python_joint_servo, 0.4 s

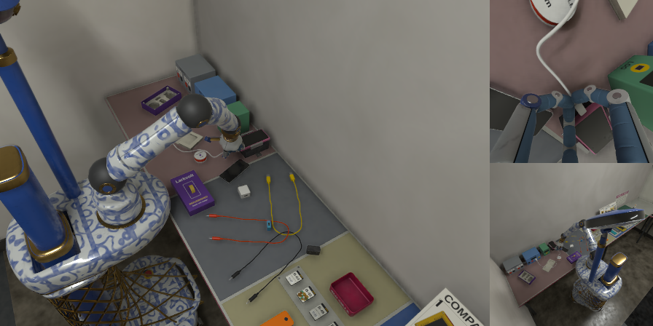R joints 20 51 36 104 -19 20 -12, 557 150 35, 16 36 -92, 83 46 33, 2, tips 0 -4 133, 13 1 133, -9 1 132. Torso joints 551. Base. Camera 18 -869 1180, 35 59 -73, 86 -51 0
arm.servo_j([0.341, 0.894, 0.624, 1.819, -0.333, 0.355, -0.204])
arm.gripper.move(0.002)
arm.move_thumb(0.000, -0.004, 0.133)
arm.move_index(0.013, 0.001, 0.133)
arm.move_middle(-0.009, 0.001, 0.132)
torso.move(0.551)
base.move(0.000, 0.000, 0.000)

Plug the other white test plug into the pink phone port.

arm.servo_j([0.350, 0.895, 0.632, 1.817, -0.330, 0.363, -0.211])
arm.gripper.move(0.034)
arm.move_thumb(0.000, -0.024, 0.133)
arm.move_index(0.021, 0.012, 0.133)
arm.move_middle(-0.023, 0.014, 0.133)
